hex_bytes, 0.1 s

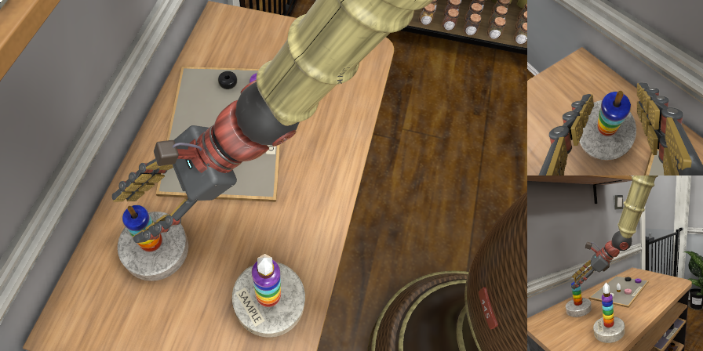R -219 677 323, -74 64 -19, -39 -19 90, 59. Camera 830, -3 87 49, 100 4 0

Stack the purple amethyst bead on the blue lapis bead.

7DE8027D08008008008E3
